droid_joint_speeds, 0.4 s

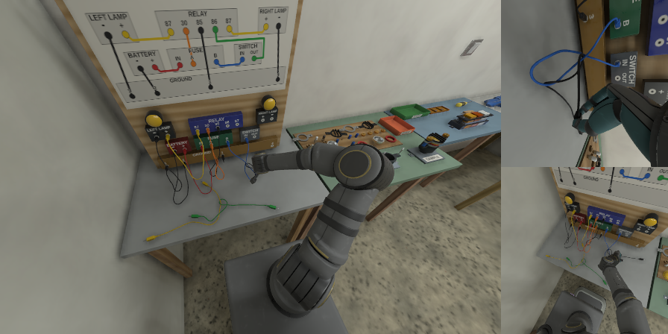R joints 60 41 68 122 -115 49 59, 520 -80 72, 9 -56 -83, 99 17 0, 3, tips 13 27 104, 15 46 105, 5 38 53. Torso joints 518. Base. Head -15 48. Camera 16 138 668, 65 -17 -74, -26 -97 0

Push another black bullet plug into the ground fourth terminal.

[0.30, 0.03, -0.07, -0.06, -0.38, -0.75, -0.44, 1.00, 0.004, -0.001, 0.002, 0.000, 0.000, 0.000, 0.000, 0.000, 0.000, 0.000, 0.000, 0.000, 0.000, 0.00, 0.00]
